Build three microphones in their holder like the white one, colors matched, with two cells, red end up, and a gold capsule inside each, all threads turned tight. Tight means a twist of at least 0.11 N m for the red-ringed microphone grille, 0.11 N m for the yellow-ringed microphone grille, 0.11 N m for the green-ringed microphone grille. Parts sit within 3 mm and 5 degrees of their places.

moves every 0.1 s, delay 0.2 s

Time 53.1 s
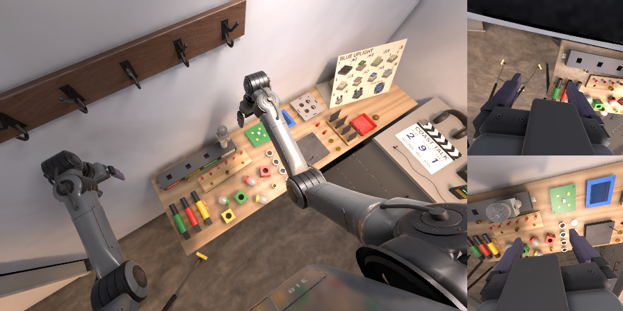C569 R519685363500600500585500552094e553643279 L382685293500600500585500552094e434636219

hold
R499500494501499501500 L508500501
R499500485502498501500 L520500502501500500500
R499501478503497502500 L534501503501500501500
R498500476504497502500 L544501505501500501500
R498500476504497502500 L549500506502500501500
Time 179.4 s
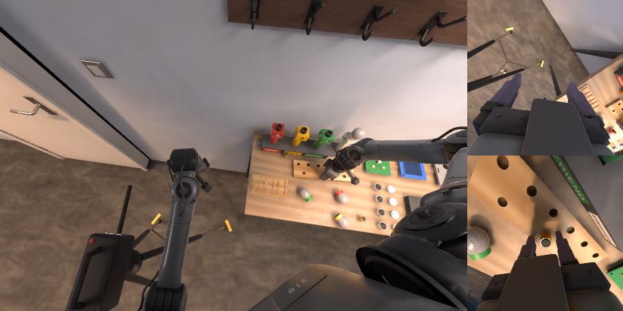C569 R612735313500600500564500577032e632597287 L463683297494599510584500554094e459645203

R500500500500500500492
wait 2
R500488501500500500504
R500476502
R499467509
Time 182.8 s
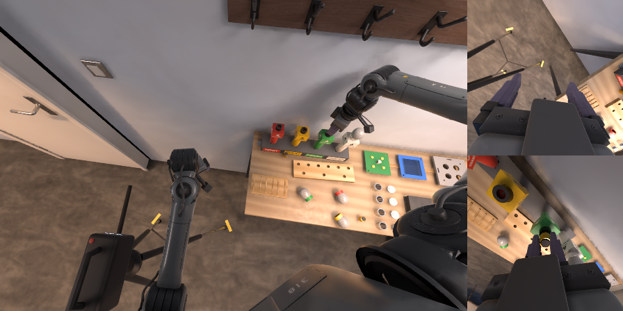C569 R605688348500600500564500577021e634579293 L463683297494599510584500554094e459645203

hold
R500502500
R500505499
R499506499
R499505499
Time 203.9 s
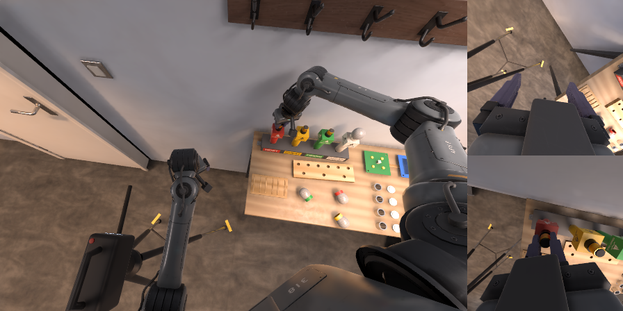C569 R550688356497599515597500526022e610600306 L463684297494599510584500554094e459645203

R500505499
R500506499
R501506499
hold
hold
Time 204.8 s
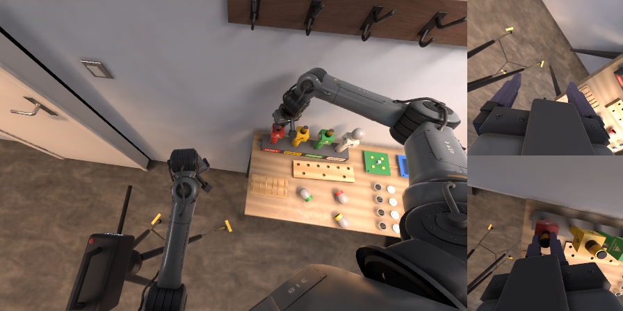C569 R550690356496599515597500526022e610600305 L463684297494599510584500554094e459645203

hold
hold
R500500500
R500497500500499500537
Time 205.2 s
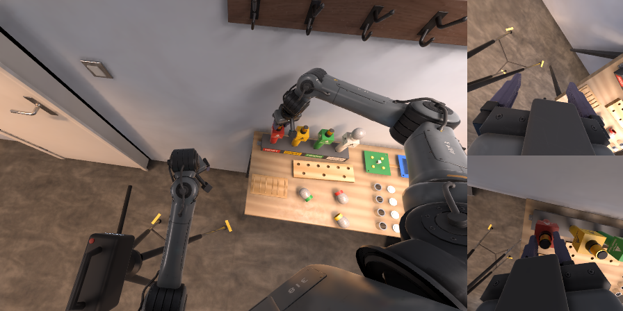C569 R550690356496599515597500526034e610600305 L463684297494599510584500554094e459645203

R500487500500498500500
R500477500500496500500
R500480501500491500500
R499490500500485500500
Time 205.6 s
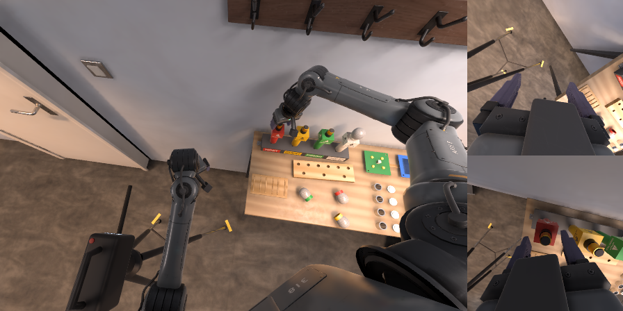C569 R550685356496599515596500529071e612598306 L463684297494599510584500554094e459645203

R499495499500482500500
R500495500500481500500
R500494500500481500500
R499494499500481500500
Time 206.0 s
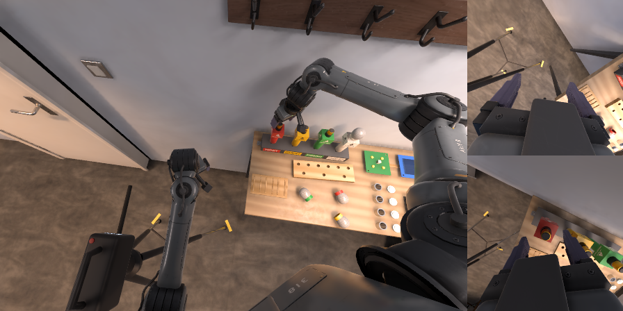C569 R550681356492599513585500553071e613595306 L463684297494599510584500554094e459645203

R499495500500482500500
R500495500500482500500
R502496498499481500500
R503497495499481499500
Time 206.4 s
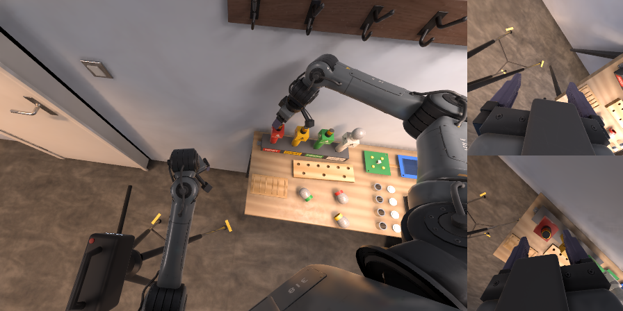C569 R550678356489599511566500575071e614594306 L463684297494599510584500554094e459645203

R506499493499482498500
R509502491499482498500
R512504489499482497500
R514506487499482497500
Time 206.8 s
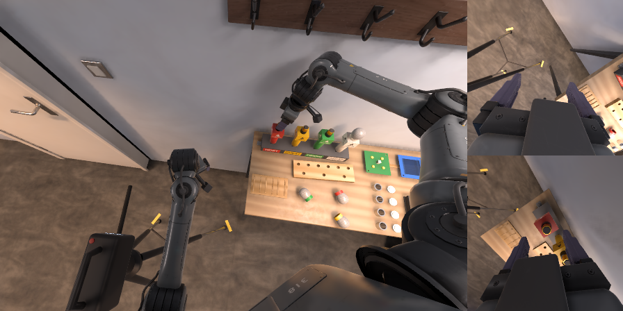C569 R552678353488599506542500591071e616592305 L462684297494599510584500554094e459645203

R516508484498482496500
R520510482498483495500
R520511481499483495500
R521511481500482495500
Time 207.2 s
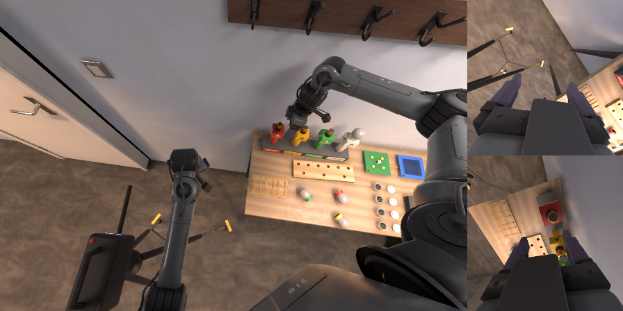C569 R560682346494600501515500599071e619590304 L462684297494599510584500554094e459645203

R522511482500482494500
R522511482500483494500
R521511482501483495500
R521511482501482495500
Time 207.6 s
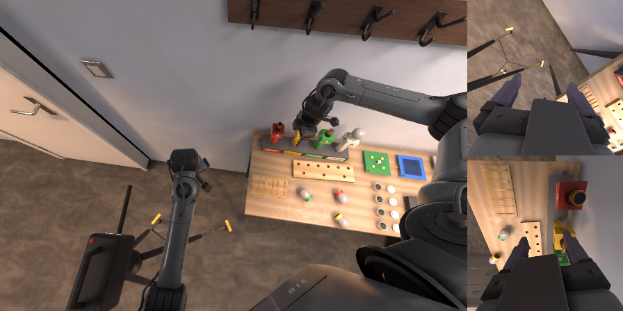C569 R569687338502600500487500599071e624588301 L463684297494599510584500554094e459645203

R521511482501482494500
R521511482502483494500
R521511482502483495500
R522511482502482495500
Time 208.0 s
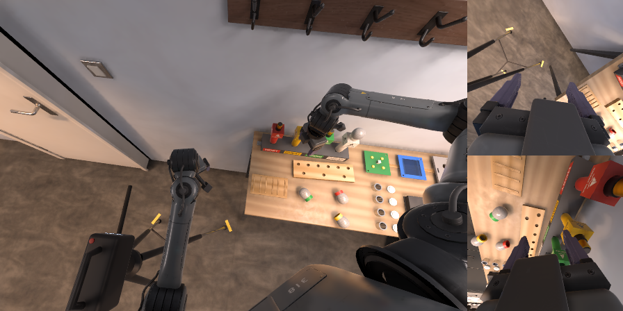C569 R579692330510599505461500592071e628585297 L462684297494599510584500554094e459645203

R520511483503482496500
R520511482503483496500
R521511483504483496500
R520511483504482496500
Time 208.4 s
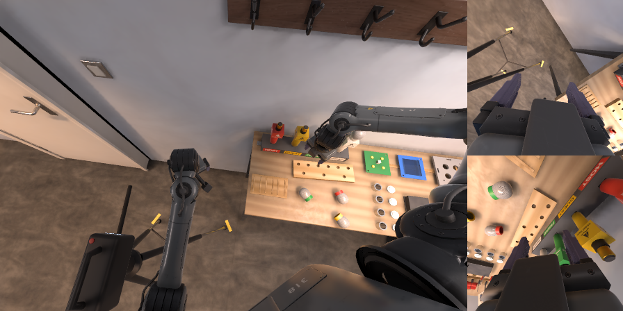C569 R588697322515598512437500578071e633581294 L463684297494599510584500554094e459645203

R520510483504482496500
R520511483504482497500
R520511483505482497500
R519511483505482497500
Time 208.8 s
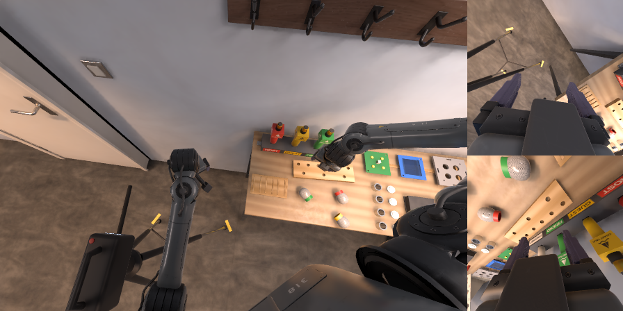C569 R597701314516596522418500557071e637576290 L463684297494599510584500554094e459645203

R519510483505482498500
R519510484505483499500
R519511484505483499500
R517511484506482499500
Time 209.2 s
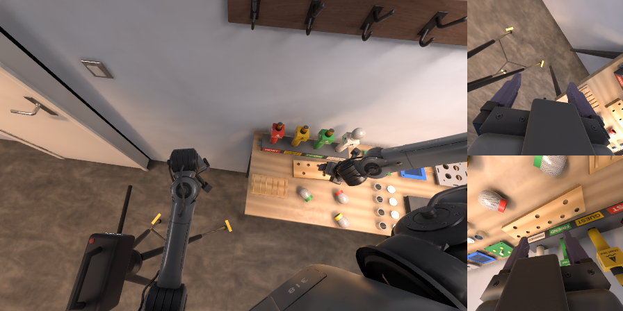C569 R607706307512594533406500533071e639573287 L463684297494599510584500554094e459645203

R517510483506482499500
R518510483506482499500
R518511484506482500500
R518511483506482501500
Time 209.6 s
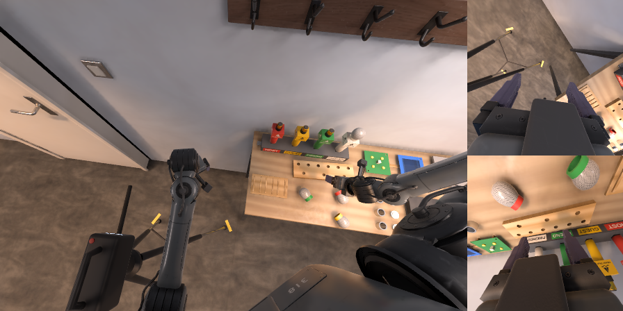C569 R615711299503590543400500506071e640577285 L463684297494599510584500554094e459645203

R518510483506482501500
R517510483506482501500e499521493
R517510483506483501500e498523492
R515510484506484501500e498524490
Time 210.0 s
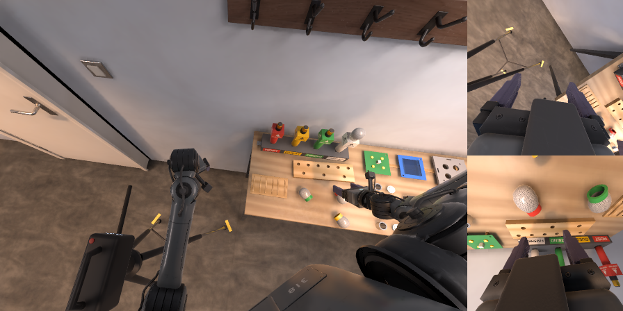C569 R623716291489586549402500478071e640585281 L463684297494599510584500554094e459645203

R512512487504488501500
R507513492502492501500
R503508497
hold
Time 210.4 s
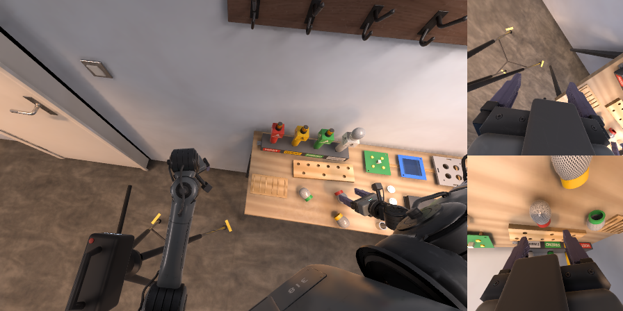C569 R628721286477583551409500460071e639595277 L463683297494599510584500554094e459645203

hold
hold
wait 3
R500510500
R501520501
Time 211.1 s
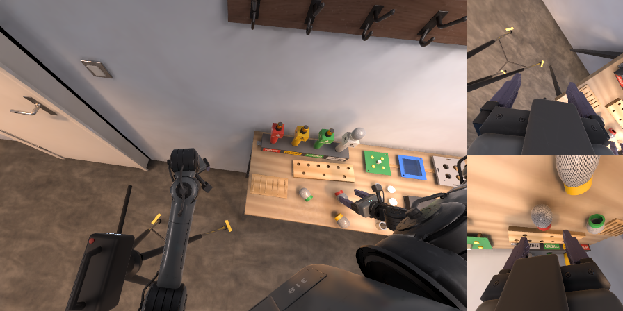C569 R628721286477583551409500459071e639595277 L463683297494599510584500554094e459645203

R500525500
R500524500
R500523500
R500520500
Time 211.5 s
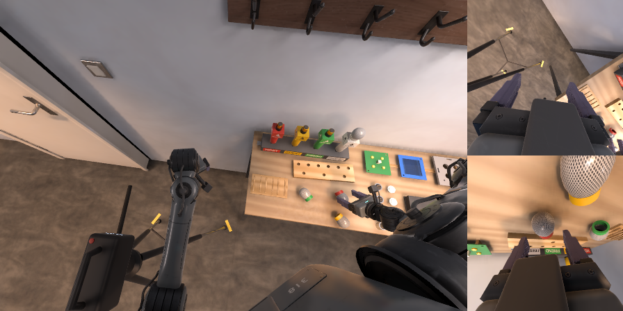C569 R629730286477583551409500459071e637604274 L463683297494599510584500554094e459645203

R500512499500500500500
hold
hold
R500500501500500500473
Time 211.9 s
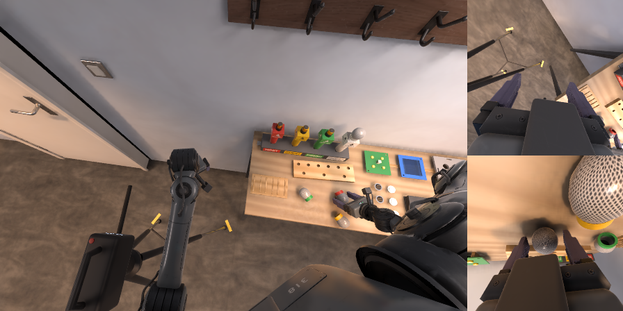C569 R628737286477583551409500459071e635609271 L462683297494599510584500554094e459645203

R500500500
hold
hold
hold
